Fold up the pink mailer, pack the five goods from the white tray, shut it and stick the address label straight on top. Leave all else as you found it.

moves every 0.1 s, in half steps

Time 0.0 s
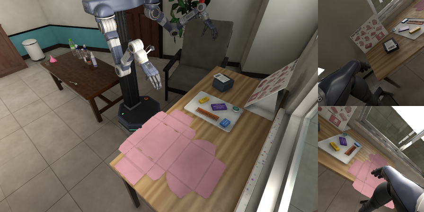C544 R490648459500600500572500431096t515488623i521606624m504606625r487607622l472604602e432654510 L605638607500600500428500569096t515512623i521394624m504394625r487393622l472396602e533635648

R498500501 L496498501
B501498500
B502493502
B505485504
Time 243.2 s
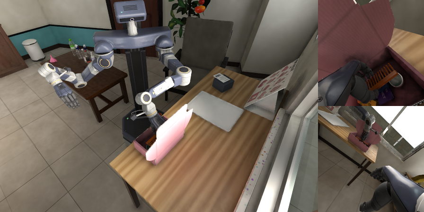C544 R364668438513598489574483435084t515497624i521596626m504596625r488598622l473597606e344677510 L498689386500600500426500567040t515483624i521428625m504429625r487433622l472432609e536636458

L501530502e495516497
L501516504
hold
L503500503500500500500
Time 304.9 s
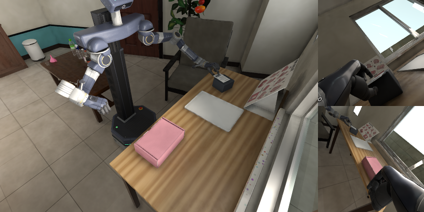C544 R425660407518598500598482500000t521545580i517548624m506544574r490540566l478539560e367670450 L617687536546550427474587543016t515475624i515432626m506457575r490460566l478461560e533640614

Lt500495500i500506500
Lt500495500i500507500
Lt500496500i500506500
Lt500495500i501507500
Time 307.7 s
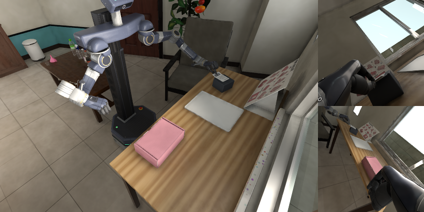C544 R425660407518598500598482500000t521545580i517548624m506544574r490540566l478539560e367670450 L614684540546550427474587542000t515461624i517449626m506456567r490458559l479459554e531638618

L481464530e488466526
L483454529
L482444527t502495498
L480440526
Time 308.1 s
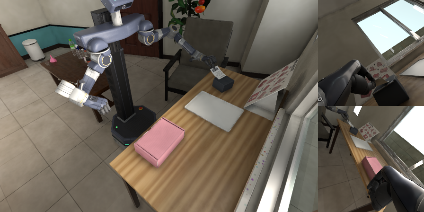C544 R425660407518598500598482500000t521545580i517548624m506544574r490540566l478539560e367670450 L610674546546550427473586543000t515461624i517449625m506456567r490458559l479459554e526629625

L473444515
L468452496
L461468461498498501500e483486515
L451484430
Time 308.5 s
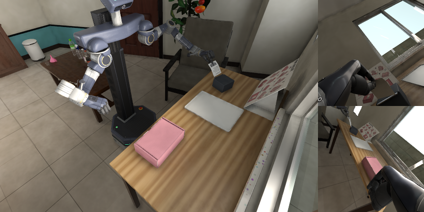C544 R425660407518598500598482500000t521545580i517548624m506544574r490540566l478539560e367670450 L604664544547550427473587542000t515461624i517449625m506456567r490458559l479459554e521623630

L444492413500496500500
L443494410
L443494410499496498500e488576495
L444496411499494498500e484598486
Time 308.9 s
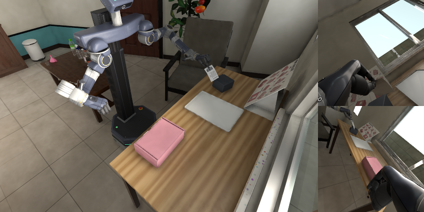C544 R425660407518598500598482500000t521545580i517548624m506544574r490540566l478539560e367670450 L591663524549550428472587541000t515461624i517449625m506456567r490458559l479459554e518635631

L448496419500496500500e479612475
L453494425500496500500e471620462
L458494435e458634441
L462496444
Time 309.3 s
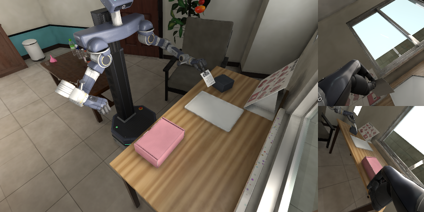C544 R425660407518598500598482500000t521545580i517548624m506544574r490540566l478539560e367670450 L582662509551550430470587540000t515461624i517449625m506456567r490458559l479459554e511663622

L467496453499498498500
L469496454
L464496443500498500500t503495499e441584387
L453494423500496500500e439572371
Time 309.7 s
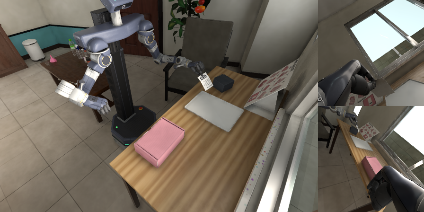C544 R425660407518598500598482500000t521545580i517548624m506544574r490540566l478539560e367670450 L575661498552550431471587540000t515461624i517450625m506456567r490458559l479459554e497687599

L447498417500494500500e447550384
L449498423e463526415
L454496429500496500500e479512437
L456496429500496500500e493506450
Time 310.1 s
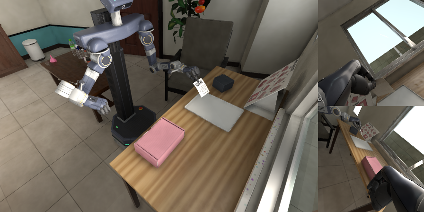C544 R425660407518598500598482500000t521545580i517548624m506544574r490540566l478539560e367670450 L563661478554551433468586540000t516461624i517450625m506456567r490458559l479459554e488694579

L454496429499496498500e503502458
L452496426498496499500e509500456
L450494422498496501500
L447492417500496500500
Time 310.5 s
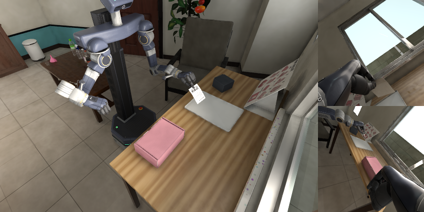C544 R425660407518598500598482500000t521545580i517548624m506544574r490540566l478539560e367670450 L553660461556551434467586539000t516461624i517450625m506456567r490458559l479459554e490694569

L444492413499496498500
L442494412498496499500
L441494410498496499500
L443492410500496500500
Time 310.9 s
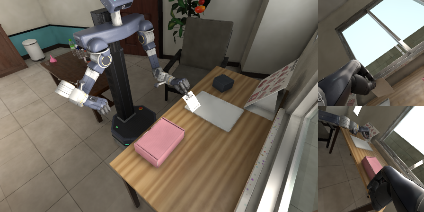C544 R425660407518598500598482500000t521545580i517548624m506544574r490540566l478539560e367670450 L542660443558550436466586537000t516461624i517450625m506456567r490458559l479459554e495691554

L444492411500496500500
L452492426
L474494463500498500500
hold
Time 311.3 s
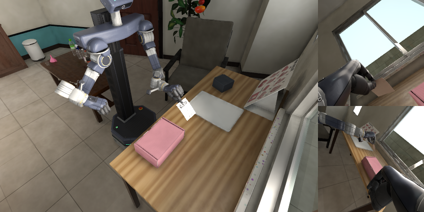C544 R425660407518598500598482500000t521545580i517548624m506544574r490540566l478539560e367670450 L531658425560550437466587536000t516461624i517450625m506456567r490458559l479459554e497685540

hold
hold
L499500502
hold
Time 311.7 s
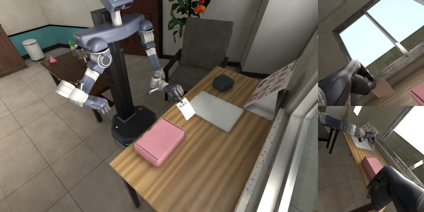C544 R425660407518598500598482500000t521545580i517548624m506544574r490540566l478539560e367670450 L531658426560550438465586536000t516461624i517450625m506456567r490458559l479459554e497685540

L499502502
hold
hold
hold
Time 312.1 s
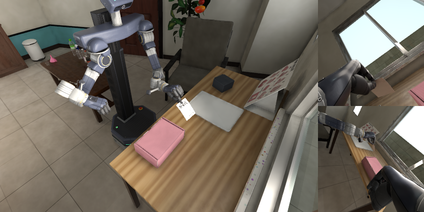C544 R425660407518598500598482500000t521545580i517548624m506544574r490540566l478539560e367670450 L531659426560550438465586536000t516461624i517450625m506456567r490458559l479459554e497685541

B500498500
B500493502
B499483504
B499473506
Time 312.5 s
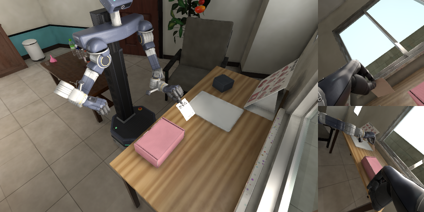C544 R424660405517598500598483500000t521545580i517548624m506544574r490540566l478539560e365670447 L530659424560550438465586536000t516461624i517450625m506456567r490458559l479459554e495685538

B499464508
B498456510
B498450511
B498446512
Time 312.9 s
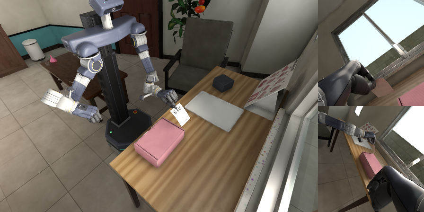C544 R415660390518598500598482503000t521545580i517548624m506544574r490540566l478539560e356670431 L520659413562550440464586535000t516461624i517450625m506456567r490458559l479459554e483685526

B498443512
B498442513
B498443513
B498445512
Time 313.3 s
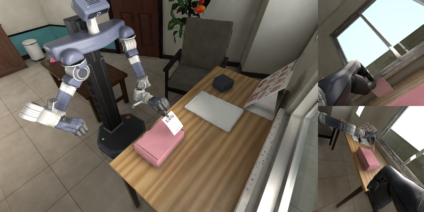C544 R404660370518598501598482507000t521545580i517548624m506544574r490540566l478539560e343670410 L508659397565550443463586534000t516461624i517450625m506456567r490458559l479459554e466685509

B499449511
B499454510
B499461509
B499470507
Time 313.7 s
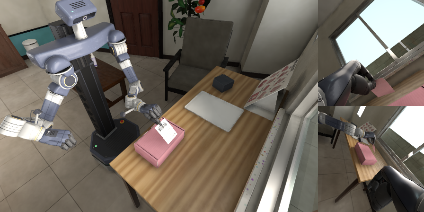C544 R396660354518598502598482510000t521545580i517548624m506544574r490540566l478539560e334670391 L499659384566550445462586533000t516461624i517450625m506456567r490458559l479459554e454685495

B499480505
B499489502
hold
hold
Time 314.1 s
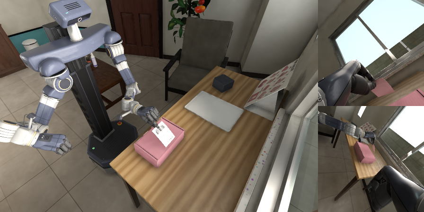C544 R393660350518598502598482511000t521545580i517548624m506544574r490540566l478539560e331670386 L497659381567550445461586532000t516461624i517450625m506456567r490458559l479459554e450685491

hold
hold
hold
R511500501499498498500 L499522498
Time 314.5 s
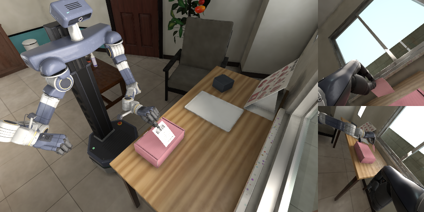C544 R394660350518598502598482511000t521545580i517548624m506544574r490540566l478539560e331670386 L497659381567550445461586532000t516461624i517450625m506456567r490458559l479459554e450685491

R530498503499496498500 L501544498
R564500500501490496500 L502540499
R595502493502486491500 L499522502
R610504492504484491500 L499516502
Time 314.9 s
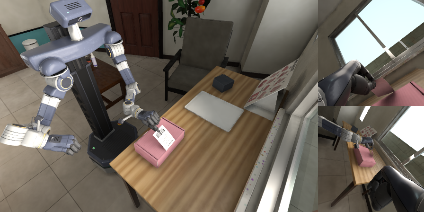C544 R407661349521598504596478517000t521545580i517548624m506544574r490540566l478539560e338669381 L497666380567550445461586532000t516461624i517450625m506456567r490458559l479459554e449686493

R612504493503482489500e554484461 L497514505
R614502495501482489500 L497512505
R612502495501484489500 L497512505
R612502493503484489500 L499512504
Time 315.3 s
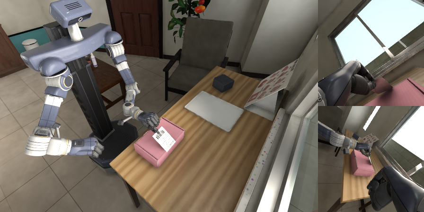C544 R433662347527596510591471530000t521545580i517548624m506544574r490540566l478539560e351665373 L496670380567550445461586532000t516461624i517450625m506456567r490458559l479459554e448687494

R612502493503484489500 L499514504
R612502493501484489500e574470474 L499514502
R604502493501486489500e571468479 L497514505t502494498i500505498
R565500497500492492500 L489516511
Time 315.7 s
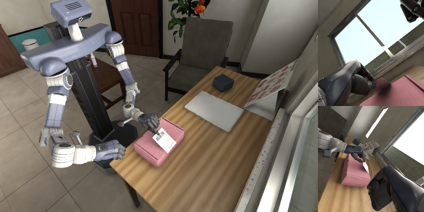C544 R457663345532593517584464540000t521545580i517548624m506544574r490540566l478539560e368659367 L496673381567550445461586532000t516461624i517450625m506456567r490458559l479459554e448688495

R525498502 L482518517
R515500509499498496500 L478514518
R524506519501496496500 L481512515
R544516534503492495500 L489510513
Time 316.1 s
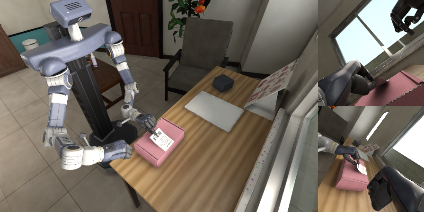C544 R463664347534592518582461542000t521545580i517548624m506544574r490540566l478539560e372658367 L492677384567550445461586532000t516460624i517449625m506456567r490458559l479459554e445690498

R564522545503490495500 L494508510
R569522550503488495500 L494506508
R567522549502488493500 L492504508
R567522549502490493500e546496511 L492504508
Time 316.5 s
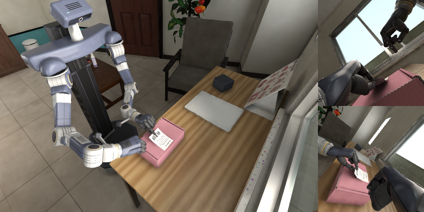C544 R478669357536590524576457548000t521545580i517548624m506544574r490540566l478539560e382660370 L491679385567550445461586532000t516460624i517449625m506456567r490458559l479459554e444691500

R569522550503490495500e549492512 L492504508
R569522550503488495500e555490514 L492504508
R569524548502488493500 L492506508
R569524548504490493500 L494506508
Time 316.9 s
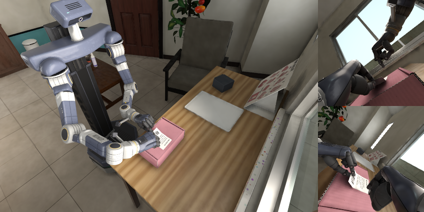C544 R494674367537588529570453554000t521545580i517548624m506544574r490540566l478539560e394658373 L489680387567550445461586532000t516460624i517449625m506456567r490458559l479459554e443691501

R562520546505490495500 L494504508
R537510530501494496500 L495500505
R511502511
hold
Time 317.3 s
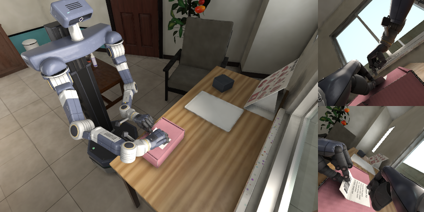C544 R503678374538587533566450556000t521545580i517548624m506544574r490540566l478539560e402656376 L488681387567550445461586532000t516460624i517449625m506456567r490458559l479459554e442692502

hold
hold
hold
R499498504 L501498504
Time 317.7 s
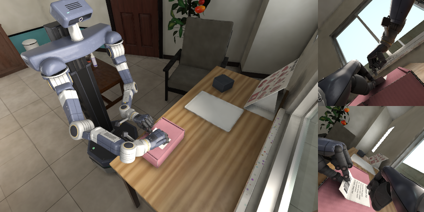C544 R503678373538586532566450556000t521545580i517548624m506544574r490540566l478539560e402656376 L488681387567550445461586532000t516460624i517449625m506456567r490458559l479459554e442692502

hold
hold
hold
R499516502
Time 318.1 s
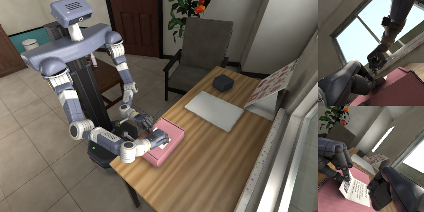C544 R503677374538586532566450556000t521545580i517548624m506544574r490540566l478539560e402656376 L488681387567550445461586532000t516460624i517449625m506456567r490458559l479459554e442692502

R499534504
R499534504
R499522502
R499516502
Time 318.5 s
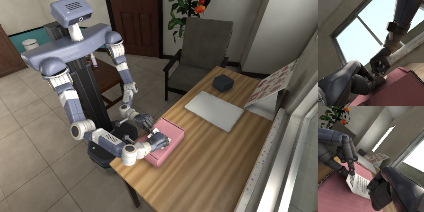C544 R503684374539586533566449556000t521545580i517548624m506544574r490540566l478539560e402658378 L488681387567550445461586532000t516461624i517449625m506456567r490458559l479459554e442692502

R497516503i499504501
R499516502 L499496502
R499514504i500498500
R502498506
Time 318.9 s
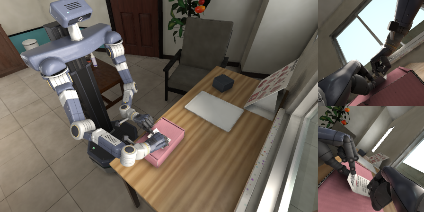C544 R503684373539586533566449556000t521545580i517550625m506544574r490540566l478539560e402658378 L488681388567550445461586532000t516461624i517449625m506456567r490458559l479459554e442692502

R500484506
R489476513i500497499
R476476521i500499500e475514492
R466488528i500501500e465524495
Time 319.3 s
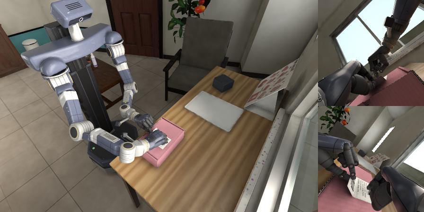C544 R501681376538587532566450556000t521545580i517547624m506544574r490540566l478539560e399660377 L489681388567550445461586532000t516461624i517449625m506456567r490458559l479459554e442692502

R464498530e463530501
R476512521
R490522509
R499522504i500502501
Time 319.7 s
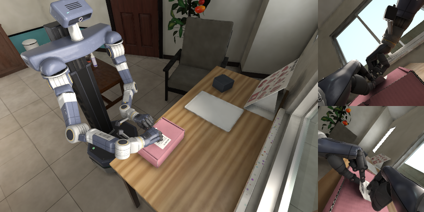C544 R496683380539587532566450556000t521544580i518546624m506544574r490540566l478539560e393666378 L488681388567550445461586532000t516461624i517449625m506456567r490458559l479459554e442692502

R501516502
R499516502
R499520502i499502501
hold
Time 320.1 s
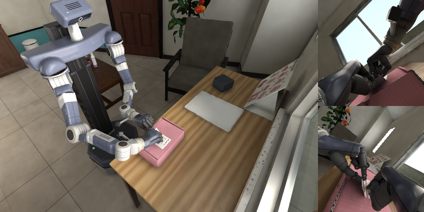C544 R496684379539586533566449556000t521544580i518547624m506544574r490540566l478539560e393666378 L489681388567550445461586532000t516461624i517449625m506456567r490458559l479459554e442691502

hold
hold
Lt501495499i500504499
Ri500499500 Lt500498500i500501500
Lt500501500i500499500
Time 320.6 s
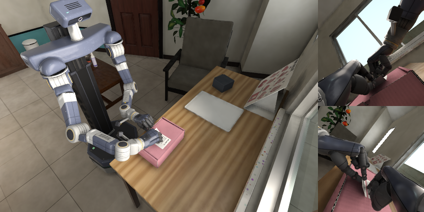C544 R495684379539586533565449555000t521544580i517548625m506544574r490540566l478539560e393666378 L488681388567550445461586532000t516461625i517449626m506456567r490458559l479459554e442692502

Lt500502500i500498500
Lt500503500i499496500
R501518504i500501500 Lt501504499i499493500
Lt500506499i498487500m500500503r500500502l500501502
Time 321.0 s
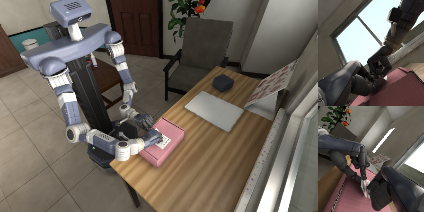C544 R496685380539586533565449556000t521544580i517547624m506544574r490540566l478539560e393666378 L488681388567550445461586532000t515466625i516448626m506456567r490458559l479459554e442692502

Lt500505499i499491499m500500505r500500503l500502503
Ri499502501 Lt499504499i499494500m500500505r500500504
Lm500501503l501501503
Lm500500502r500500502
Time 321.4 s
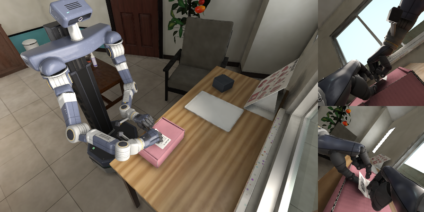C544 R495684380539586533566449556000t521544580i517547624m506544574r490540566l478539560e393666378 L488681387567550445461587532009t515471624i515439625m506457572r490459563l478461557e442691502

Lt499500500m500500502r500500502
Ll500500501
Lt500499501r500501501
Lt500498501r500501501
hold
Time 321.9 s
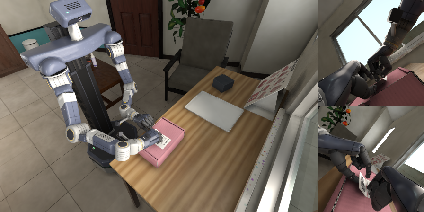C544 R495685379539586533566449555000t521544580i517548625m506544574r490540566l478539560e393666378 L488680388567550445461587532008t515470625i515439625m506457574r490459565l479461559e442692502

L499500504
L494500508t500499500r500500501
L487498512
L481498515
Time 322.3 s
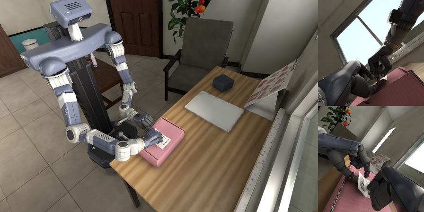C544 R496685380539586533565449556000t521544580i517548625m506544574r490540566l478539560e393666378 L487681389567550445461586532007t515470625i515439625m506457574r490460566l479461559e441692503

L478496518
L482492517t500498499
L487492514500500500500
L494494508t500499500
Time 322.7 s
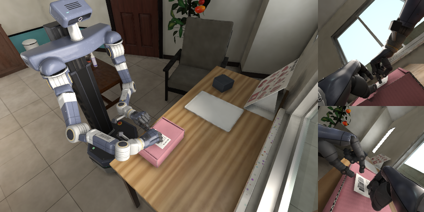C544 R495685380539586533566449555000t521544580i517549625m506544574r490540566l478539560e393666378 L483679392567550445462587532005t515468624i515439625m506457574r490460566l479461559e439693506

Ri500499500
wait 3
Ri500498499
hold
L500502500
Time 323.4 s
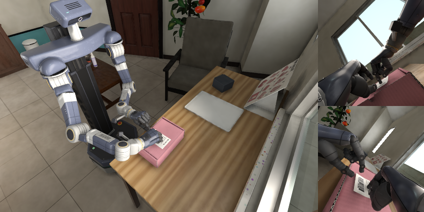C544 R495684380539586533565449555000t521544580i517549625m506544574r490540566l478539560e393666378 L483679392567550445461587532005t515468625i515439625m506457574r490460566l479461559e439693506

Ri499500500
hold
Ri500499500
Ri500498499
